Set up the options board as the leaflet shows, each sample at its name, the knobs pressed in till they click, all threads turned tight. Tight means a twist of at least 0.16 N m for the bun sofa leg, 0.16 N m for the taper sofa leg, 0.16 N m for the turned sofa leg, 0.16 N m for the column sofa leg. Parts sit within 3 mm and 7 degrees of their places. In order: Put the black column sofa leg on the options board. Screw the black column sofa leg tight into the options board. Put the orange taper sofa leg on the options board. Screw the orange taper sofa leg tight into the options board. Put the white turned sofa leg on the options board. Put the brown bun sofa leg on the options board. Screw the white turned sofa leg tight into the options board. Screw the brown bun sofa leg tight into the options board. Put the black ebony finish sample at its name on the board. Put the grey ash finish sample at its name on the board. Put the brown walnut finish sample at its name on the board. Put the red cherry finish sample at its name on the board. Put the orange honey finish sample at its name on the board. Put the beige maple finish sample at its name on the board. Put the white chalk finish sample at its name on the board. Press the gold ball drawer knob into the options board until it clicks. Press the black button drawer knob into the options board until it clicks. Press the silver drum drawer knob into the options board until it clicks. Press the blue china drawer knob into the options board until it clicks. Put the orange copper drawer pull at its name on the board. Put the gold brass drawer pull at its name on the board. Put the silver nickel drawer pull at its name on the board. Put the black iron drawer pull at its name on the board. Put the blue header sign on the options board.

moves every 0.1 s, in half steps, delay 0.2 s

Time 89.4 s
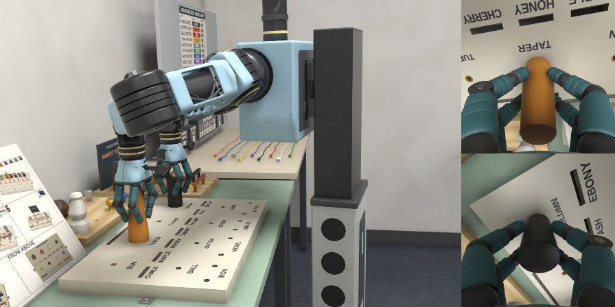C511 R455589583501600500585499448029t519478631i519523631m481521630r481480630e491532650 L442586517500600500438500422019t519517630i519482630m481482630r481518630e465515446

Rr500502500 L501498501500638500500
Rr500502499 L501498501500640500500
Rm500499499 L503498500500640500500
L503498500500640500500
L501498501500638500500
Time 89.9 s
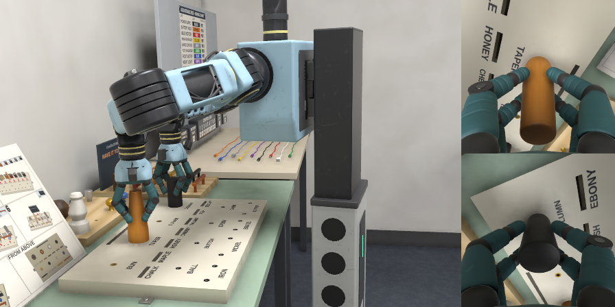C511 R455589583501600500586499448029t519478631i519523631m481521630r481480630e491531650 L442586517500600500401500514019t519517630i519482630m481483630r481518630e465515446

Rm500498500 L501498501501638501500
L501498501501640501500
L501498501500640500500
L501498501500640500500
Rr500502500 L501498501500640500500
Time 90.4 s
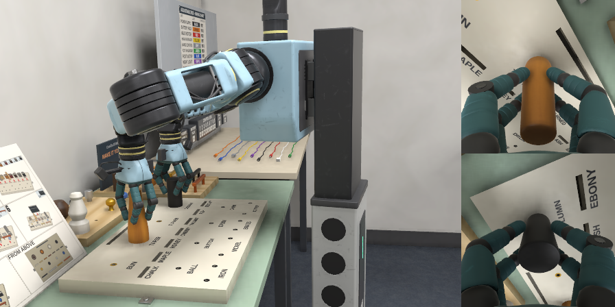C511 R455589583501600500586499448029t519478631i519523631m481520630r481480630e491531650 L442586517500600500462500593019t519517630i519482630m481483630r481518630e465515446

L501498501500640500500
L501498501500638500500
L501498501500638500500e497496500
L501498501500640500500
L503498500500640500500
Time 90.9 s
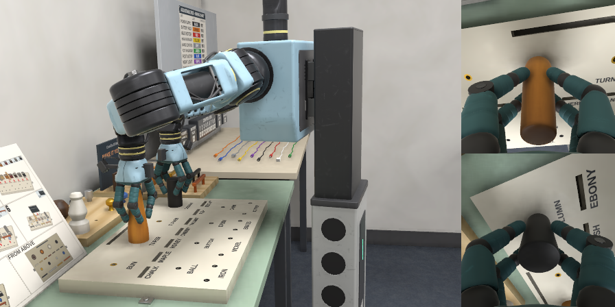C511 R455589583501600500586499448029t519478631i519523631m481521630r481481630e491531650 L442586517500600500552500585019t519517630i519482630m481483630r481518630e465515446

L504498501500640500500
Rm500498499 L504498501500640500500
L504498501500640500500
L503498500500638500500
L503498500500638500500
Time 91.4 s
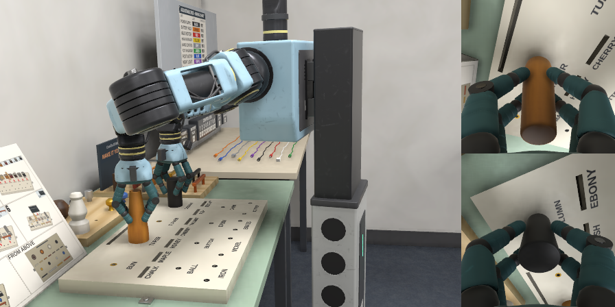C511 R455589583501600500586499448029t519478631i519523631m481521630r481481630e491531650 L442586517500600500600500497019t519517630i519483630m481483630r481518630e465515446

L503498500500640500500
Rm500497500 L503498500500632500500
L503498500500594500500
hold
hold
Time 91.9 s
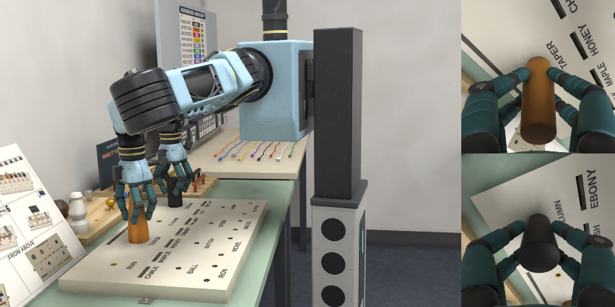C511 R455589583501600500586499448029t519478631i519523631m481521630r481481630e491531650 L442586517500600500551500414019t519517630i519482630m481483630r481518630e465515445

Rm500497499
hold
Rt499504500i500496500m500500501r500499500 Lt499493498i501514495m501513496r501487495
Rm500501501r500498501 Lt500498500i500505499m500504499r500496499
Ri500496501m500501501 L503498500499490501500t500501500i500499500m500499500r500501500
R504500501500502500500t500501500i500497499m500496499r500503500 L503500500499452501500t500503500i500497500m500497500r500503500
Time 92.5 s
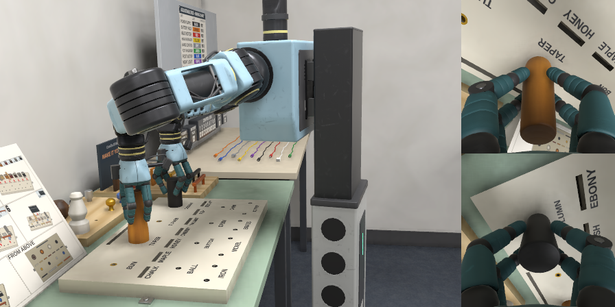C511 R455589583501600500586499448025t518480631i519521631m481521631r481479631e491531650 L442586517500600500540500408021t519518630i519481631m481482631r481518630e465515445

R503500500500510500500t500505498i500490497m500488496r500511497 L501500501500410500500
R503500500500530500500t500508497i500487495m500485495r500514495 L501500501500378500500r500502500
R501498501500552500500 L501498501500366500500e496498501
R501498501500566500500 L504498501500362500500
R503498500500568500500t500509497i500488495m500484494r500513495 L503498503501360501500
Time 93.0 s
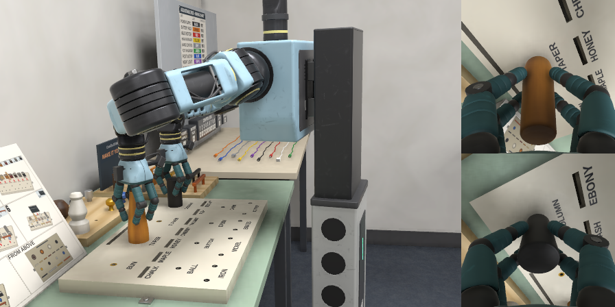C511 R456589583501600500577499437021t518481630i519518630m481519630r481482630e492532650 L442586517500600500586500449026t519521630i519479631m481479631r481521630e465515446

R503498500501550501500t500510496i500485494m500482493r500515494 L503498500501360501500
R501498501501528501500i500485494m500482493 L503498500500362500500
Rt500511496 L503498500500362500500
Rr500514495 L501498501500362500500
L501500501500362500500
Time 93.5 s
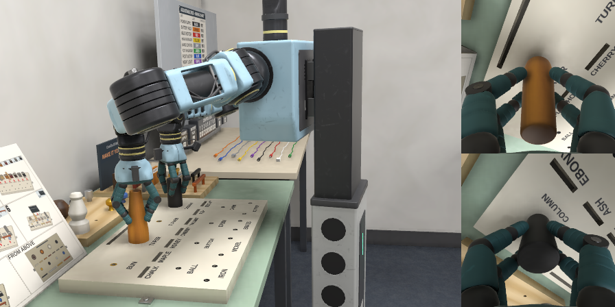C511 R456589583501600500555500416020t519481630i519518630m481518630r481483630e492534650 L442586517500600500587500548026t519521630i519479631m481479631r481521630e465515446

L501500501500362500500
L504500501500362500500
L504498501499360501500
L503498500499360501500
L501498501500368500500
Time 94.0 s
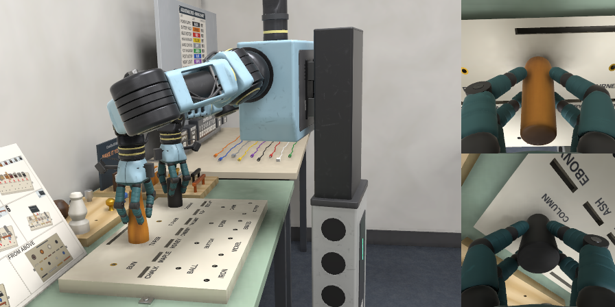C511 R456589583501600500555500417020t519482630i519518630m481518630r481483630e492534650 L442586517500600500492500600026t519521630i519479631m481479631r481521630e465515446

L501500501500408500500
L501500501500452500500
hold
hold
hold
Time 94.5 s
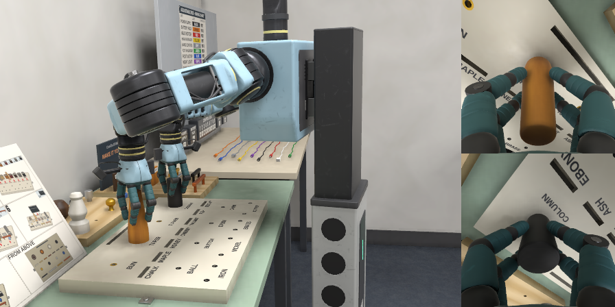C511 R456589583501600500555500417020t519482630i519518630m481519630r481483630e492534650 L442586517500600500444500583026t519521630i519479631m481479631r481521630e465516446

Rt500508498i500489497m500486495r500510497 Lt499497501i500504500m500504500r500497501
Rt500503499i500496499m500495498r500504499
Rt500499500i500501500m500501500r500499500 L504498501500504500500t500497500i500504500m500499500r500496500
Rt500497500i500503500m500503500r500497500 L504498501500512500500t500499499i500503499m500504499
R503494500t500495500i500504500m500504500r500495500 L503498500500548500500t500494498i500511496m500512496r500489496
R503486500t500488500i500511500m500511500r500487500 L503500500500586500500t500492497i500514495m500515495r500487495
R504472501t500490501i500512500r500486500 L501498501500614500500
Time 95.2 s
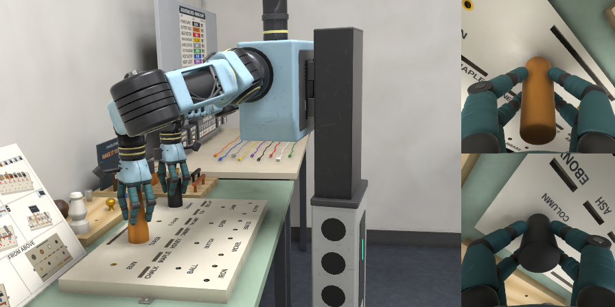C511 R455588583501600500553500415029t519477630i519523631m481523631r481479630e492534650 L442586517500600500458500591020t519518630i519482631m481482631r481519631e465515446

R504462501i500508500r500491500 L503498503500626500500t500492497i500514495m500514495r500486495
R503452503i500503500m500503500r500497500 L501498501500628500500t499491497i500515494m500516494r500484494
R501446501499496499500 L501498501501628501500t499490496i500517493m500517493r500482493
R498448510500472500500 L501498501501628501500
R494452520500440500500 L504498501500628500500
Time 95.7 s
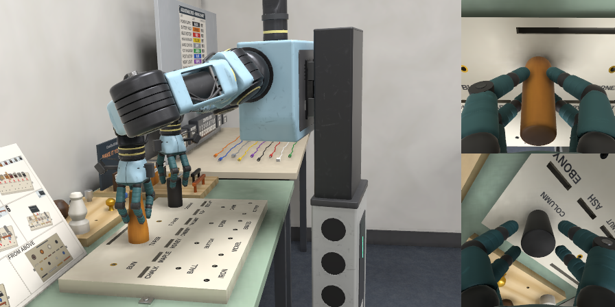C511 R455579583501600500554499416047t519469631i519532631m481531631r481468631e491531650 L442586517500600500547500588019t519517630i519483630m481483630r481518630e465516446

R488460531500408500500 L503498500500630500500
R484466541499384501500 L503498500500630500500
R482474545499372501500 L503498500500628500500
R482482548500366500500 L503498500500628500500
R482488548501364501500 L503498500500628500500
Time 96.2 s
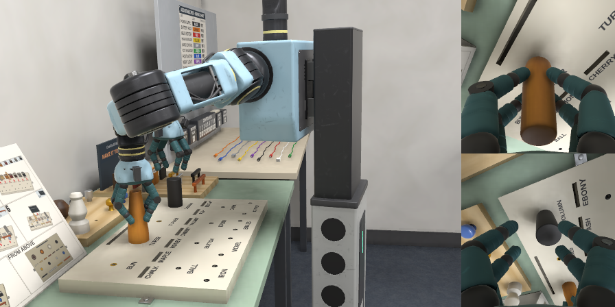C511 R453572589500600500594499466047t519469631i519532631m481531631r481469631e492524655 L442586517500600500598500521018t519517630i519483630m481483630r481518630e465516446

R481490549500366500500 L503498500500622500500
R482494551500380500500 L504498501500588500500
R484496549500400500500 L504498501500548500500
R487498541500434503500
R490498532500464503500
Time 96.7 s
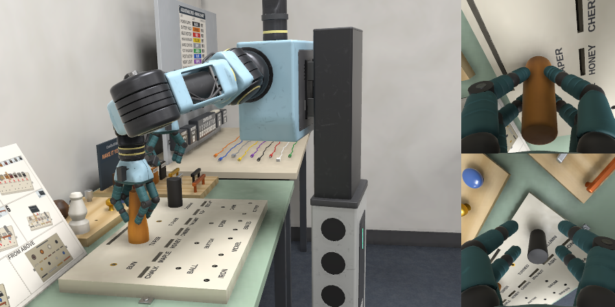C511 R448570600501600500583499555047t519469631i519532631m481531631r481469631e495520660 L442586517500600500587500450015t521514629i519483630m481486629r481518630e465516445

hold
R498498510
hold
hold
R504500501
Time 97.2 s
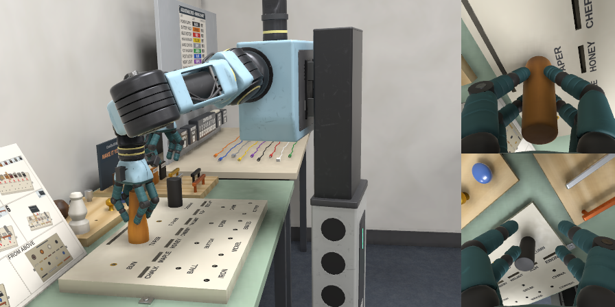C511 R446570604500600500574500568047t519469631i519532631m481531631r481469631e497519662 L442586517500600500586500449015t522514629i519483630m481486629r481518630e465516445

Lt499495498i500513495m500510496r500487495
Lt499498500i500505499m500503499r500496499
Lt500501500i500499500m500499500r500501500
Lt499504500i500497500m500497500r500503500
Lt499506500i500496500m500495500r500505500
L504494501t498515501i500487500m500485501r500514500
L504484501t498517502i500487500m500483501r500515500
L503468500t498511501i500492500r500508500
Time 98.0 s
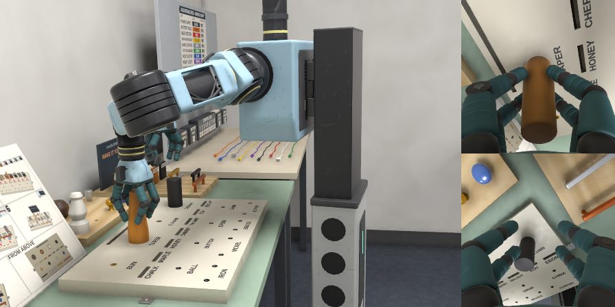C511 R446570604500600500574500568047t519469631i519532631m481531631r481469631e497519662 L442586517500600500585500447029t521522629i519476631m481479630r481524631e465516445

L503452500t498503501m500495500
L503440500m500501500r500499500
L500432503500496500500m500502500
L491428506500470500500
L481430510500440500500
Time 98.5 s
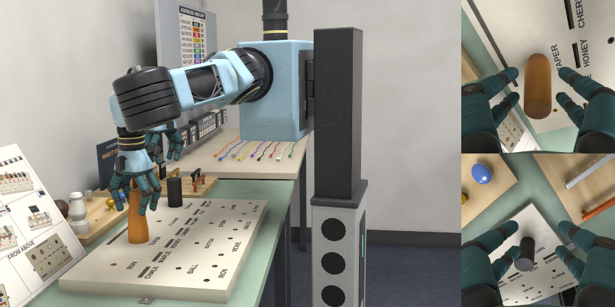C511 R446570604500600500574500568047t519469631i519532631m481531631r481469631e497519662 L442577517500600500585500447047t519532631i519469631m481468631r481532631e466513445

L464438518500408500500e467502521
L450450526500386500500e454510533
L442466532500374500500e449514539
L440478533500372500500
L440488533500370500500
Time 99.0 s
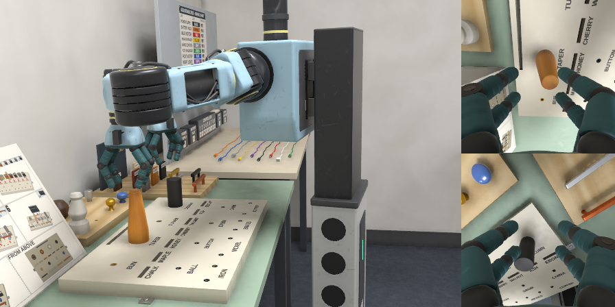C511 R446570604500600500574500568047t519469631i519532631m481531631r481469631e497519662 L435564520500600500600500501047t519531631i519469631m481468631r481532631e460513449

L442494532499370501500
L443500533499370501500
L442504535500370503500
L440510536500370503500
L439514537500370503500
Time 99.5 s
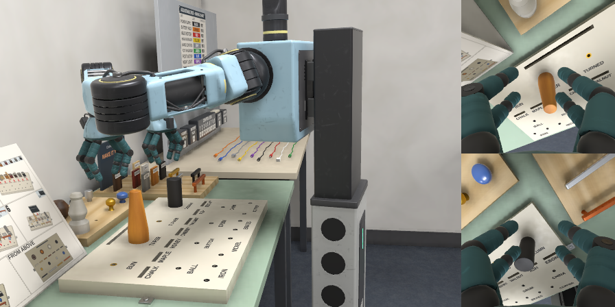C511 R446570604500600500574500568047t519469631i519532631m481531631r481469631e497519662 L422562527501600500556500583047t519531631i519469631m481468631r481532631e451518458

L437520539500372503500
L436524540500378503500
L439528540500400503500e470512555
L444532537500426503500
L459528529500458503500
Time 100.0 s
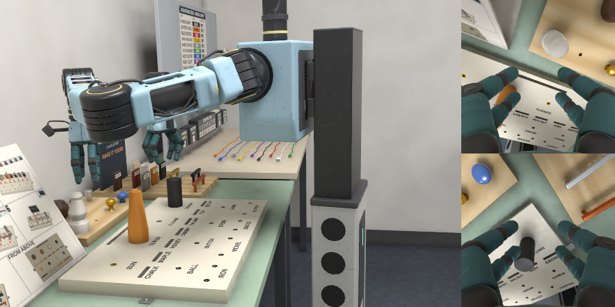C511 R446570604500600500574500568047t519469631i519532631m481531631r481469631e497519662 L408566535501600500465500594047t519531631i519469631m481468631r481532631e443522470

L474524519501480501500
hold
L497506503
hold
hold
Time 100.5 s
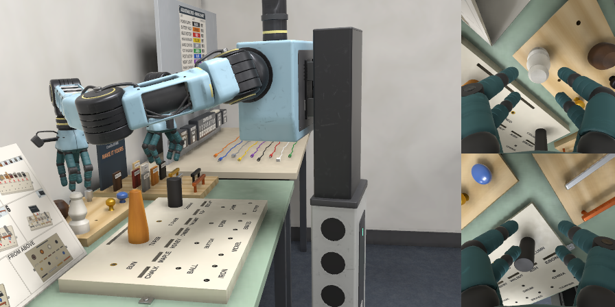C511 R446570604500600500574500568047t519469631i519532631m481531631r481469631e497519662 L400571540500600500442500581047t519531631i519469631m481468631r481532631e441523475

L501514501
L501530501499500501500
L501552499
L501564499
L501566499
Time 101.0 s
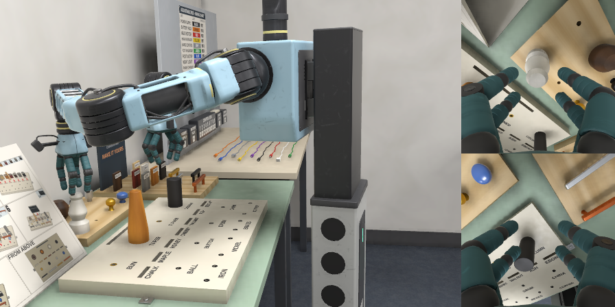C511 R446570604500600500574500568047t519469631i519532631m481531631r481469631e497519662 L400576540500600500442500581047t519531631i519469631m481468631r481532631e441525476

L501562499
L503548500
L503534500
hold
L503506500
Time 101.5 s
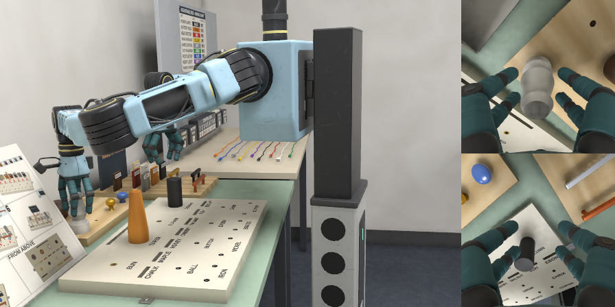C511 R446570604500600500574500568047t519469631i519532631m481531631r481469631e497519662 L400589540500600500442500581047t519531631i519469631m481468631r481532631e442529476

hold
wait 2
Lt500495500i500504500m500505500r500495500
hold
Lt500495500i500504500m500505500
Lt500495500i500504500m500505500r500495500
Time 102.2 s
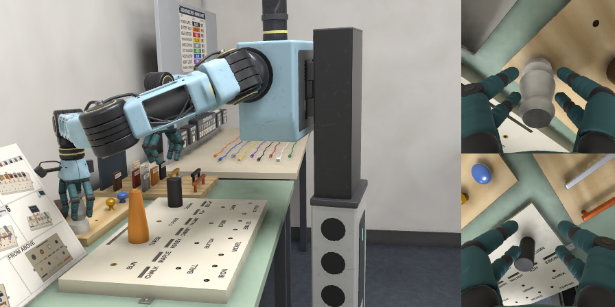C511 R446570604500600500574500568047t519469631i519532631m481531631r481469631e497519662 L400589540500600500442500581041t519528631i519471631m481471631r481529631e442529476

Lt500495500i500504500m500505500r500495500
Lt500495500i500504500m500505500
Lt500495500i500504500m500505500r500496500
Lt500500499i500504500m500499500r500496500
Lt500499499i500500501m500501499r500499500
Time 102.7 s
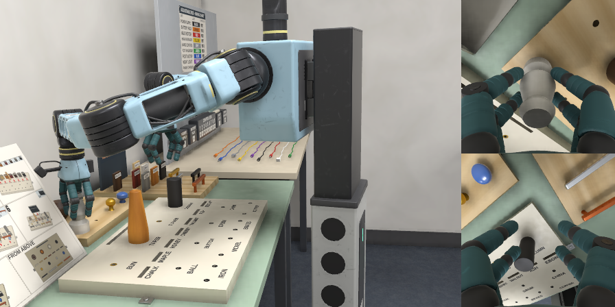C511 R446570604500600500574500568047t519469631i519532631m481531631r481469631e497519662 L400589540500600500442500581030t519522632i519476631m481476631r481523631e442529476

Lt500494498i500507498m500509497r500493498
L503492500t500488497i500514496m500517495r500486496
L503484500t500486496i500520493m500522493r500481493
L503472500
L504462501501496501500m500520493
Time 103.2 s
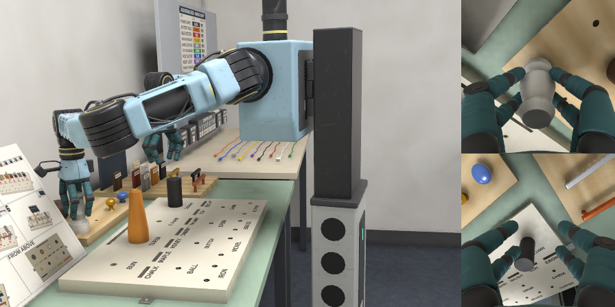C511 R446570604500600500574500568047t519469631i519532631m481531631r481469631e497519662 L400588540500600500442500581027t519520631i519478631m481478631r481521631e442529476

L516458502501484501500
L531458503500464500500
L554466506500438500500
L573474509500416500500
L585482512500398500500
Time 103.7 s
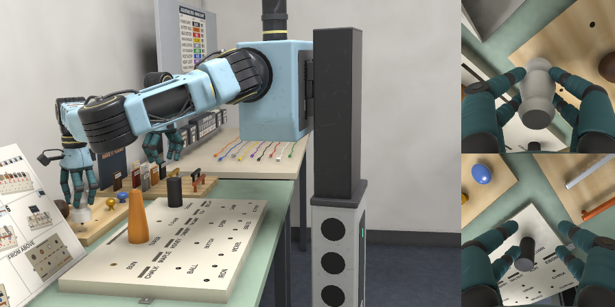C511 R446570604500600500574500568047t519469631i519532631m481531631r481469631e497519662 L406580541499600500424499565026t519520631i519478631m481479631r481520630e442527474

L589488514501386499500
L587494515501378499500
L586498517501376499500
L585502518500376497500
L587504521500376497500
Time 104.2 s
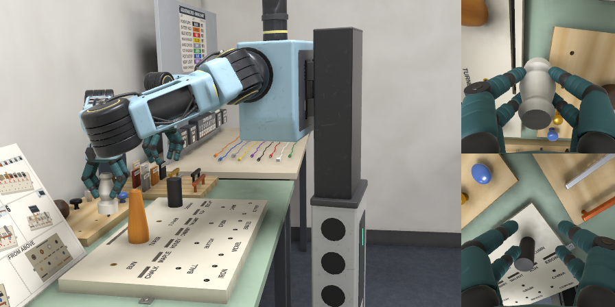C511 R446570604500600500574500568047t519469631i519532631m481531631r481469631e497519662 L424578544498600500401498484026t519520631i519478631m481479631r481520630e445529470

L592506522501378499500
L594510522501386499500
L590512521501410499500
L578512519500436497500
L556512515500466497500
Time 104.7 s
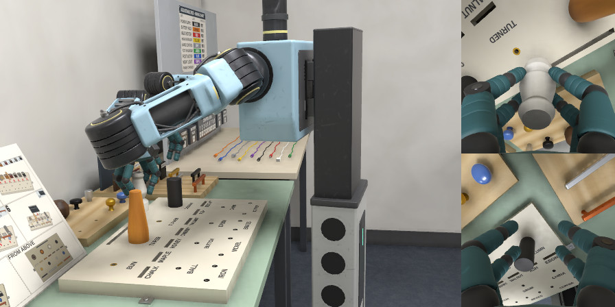C511 R446570604500600500574500568047t519469631i519532631m481531631r481469631e497519662 L443580548499600500444499417026t519520631i519478631m481479631r481520630e446535472

L537510509
L518508504500496500500
L510504502
hold
L503498500501500499500
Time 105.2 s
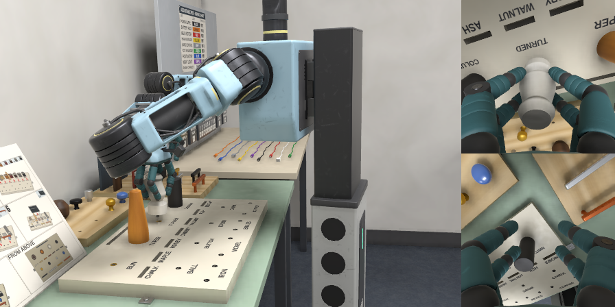C511 R446570604500600500574500568047t519469631i519532631m481531631r481469631e497519662 L449582550500600500453500412026t519520631i519478631m481479631r481520630e447538475

L503498500
hold
hold
L503502500
L501504499
L501508499
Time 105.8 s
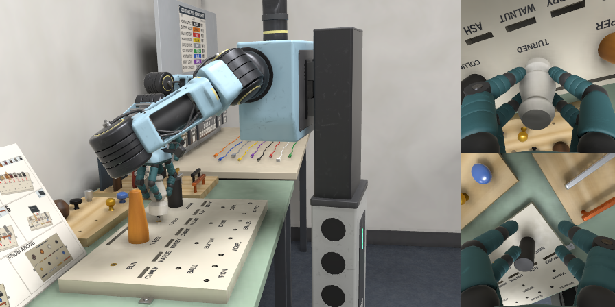C511 R446570604500600500574500568047t519469631i519532631m481531631r481469631e497519662 L449582550500600500453500412026t519520631i519478631m481479631r481520630e447538474

L501510499
L503512500
L503512500
L503512500
L503512500
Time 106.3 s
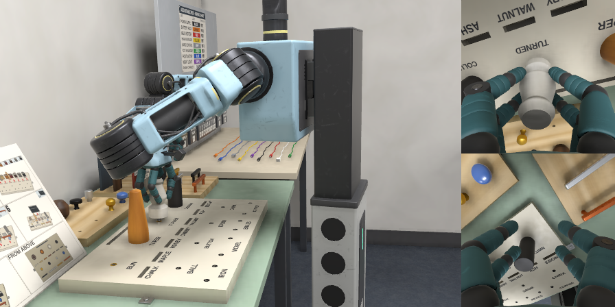C511 R446570604500600500574500568047t519469631i519532631m481531631r481469631e497519662 L449585550500600500453500412026t519520631i519478631m481479631r481520630e448539474

L503510500
L503508500t499488496i501519493m501519494r501484494
hold
Li501517494m501517494r501483494
hold
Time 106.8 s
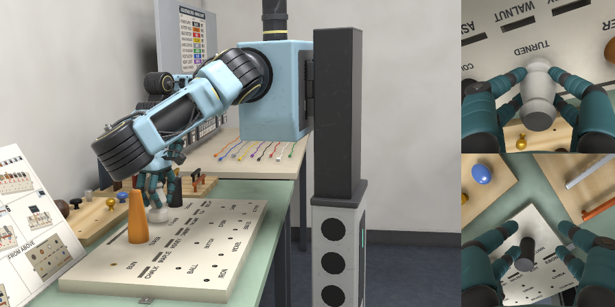C511 R446570604500600500574500568047t519469631i519532631m481531631r481469631e497519662 L449587550500600500453500412024t519519630i519480630m481480630r481520630e448540474

hold
hold
L503500500499508501500
L503498500499546501500e491486503
L503498500499590501500
L503498500500622500500
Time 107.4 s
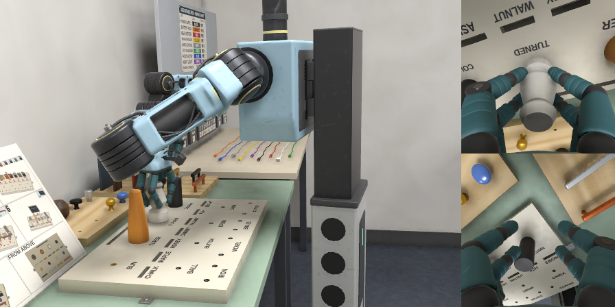C511 R446570604500600500574500568047t519469631i519532631m481531631r481469631e497519662 L449587550500600500441500420023t519519630i519480630m481480630r481520630e448539474

L503498500500636500500i501516494m501517494r501483494
L503498500500638500500i501516494m501517494r501483494
L503498500500640500500i501516494m501517494r501483494
L503498500499638501500i501516494m501517494r501483494
L503498500499638501500i501516494m501517494r501483494
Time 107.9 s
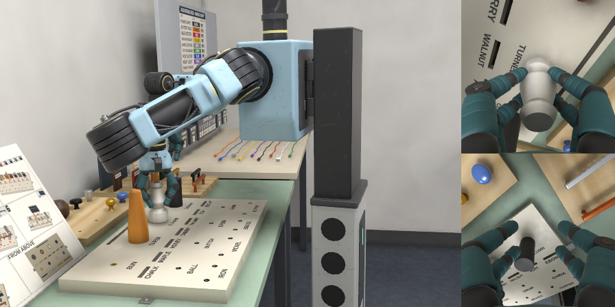C511 R446570604500600500574500568047t519469631i519532631m481531631r481469631e497519662 L449587550500600500400500507023t519519630i519480630m481480630r481520630e446535473

L503498500499638501500i501516494m501517494r501483494
L503498500500640500500t499489497i501516494m501517494r501483494
L503496500500640500500i501516494m501517494r501483494
L503496500500632500500i501516494m501517494r501483494e490478504
L503496500499592501500i501516494m501517494r501483494
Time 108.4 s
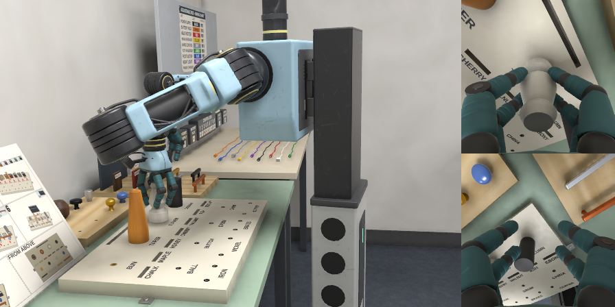C511 R446570604500600500574500568047t519469631i519532631m481531631r481469631e497519662 L449587550500600500455500589023t519519631i519480630m481480630r481520630e444531473

L503496500499548501500i502516494m502517494r502482493
Li502516494m502517494r502483493
L504496499500504500500i502516494m502517494r502483493
Li502516494m502517494r502483494
Li502516494m502517494r502483494
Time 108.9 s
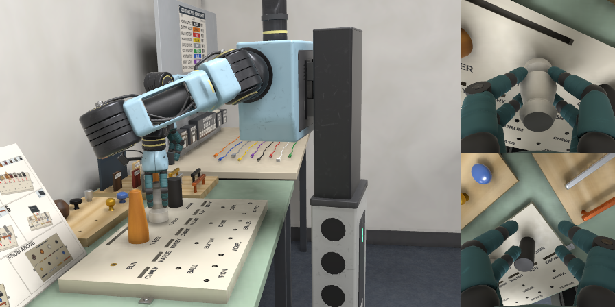C511 R446570604500600500574500568047t519469631i519532631m481531631r481469631e497519662 L449587550500600500485500599023t519519631i519480630m481480630r481520630e443529474

L503498500t499492498i501512496m501513496r501487496
Lt500497499i500504499m500504499r500495499
Lt500501500i500499500m500499500r500501500
Lt500503500i500497500m500497500r500503500
L503496500t500505500i500495500m500495500r500505500
L503490500t499517500i500484500m500484500r500516500
L503482500t499518499i500484500m500486500r500515500
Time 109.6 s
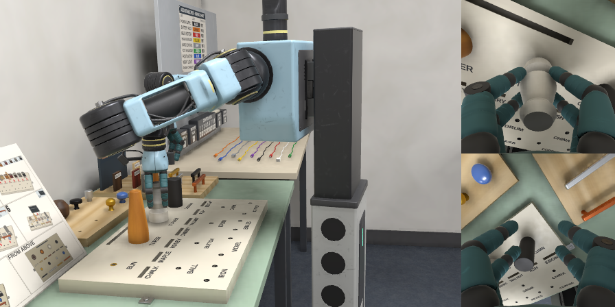C511 R446570604500600500574500568047t519469631i519532631m481531631r481469631e497519662 L449587550500600500485500599030t520523631i519476630m481476631r481524631e443529474

L503468500t499510500i500491500m500491500r500509500
L503454500
L503442500t500498500
L500436500500498500500
L486440500500486500500t500499500
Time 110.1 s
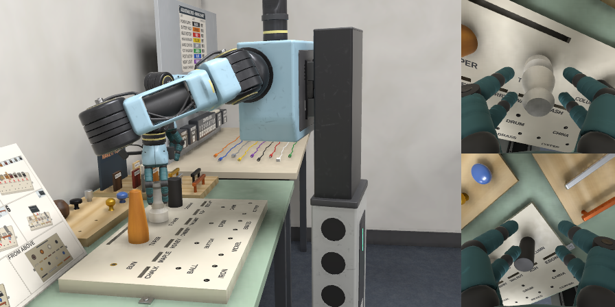C511 R446570604500600500574500568047t519469631i519532631m481531631r481469631e497519662 L449581550500600500485500599058t519537631i519464631m481464631r481536631e442527474

L469450502500470500500
L439466509500444500500
R501498499 L411478517500420500500
R502498493500492500500 L392492524500396500500
R502496484500480500500 L386500530500380500500
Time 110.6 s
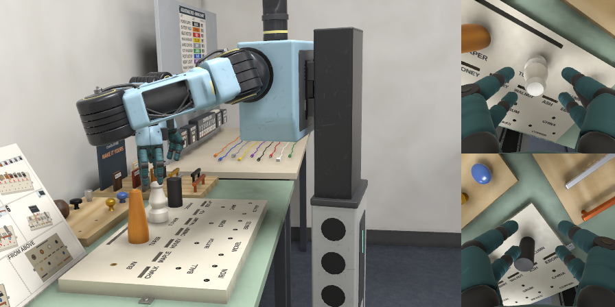C511 R446570604500600500574500568047t519469631i519532631m481531631r481469631e497519662 L442570551500600500464500593056t519536631i519464631m481464631r481536631e441523475

R503496472500460500500 L389508533501370501500
R505494459500440500500 L393510534500368503500
R506494449500416500500 L396514534500366503500
R506496441500398500500 L396518534500366503500
R508498439500384500500 L393522534500366503500
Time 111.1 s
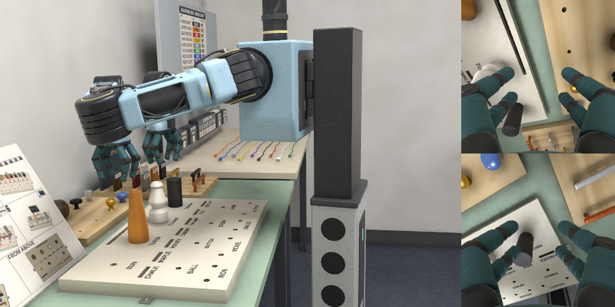C511 R447570599500600500554500584047t519469631i519532631m481531631r481469631e493519658 L418571557501600500404501529056t519536631i519464631m481464631r481536631e437525485

R508500439500378500500 L391526534500368503500
R509500444500374500500 L386532533500376503500
R508500445499374499500 L386536530500388503500
R508500448499374499500 L395536521500416506500
R508500448499374499500 L414534514500446506500
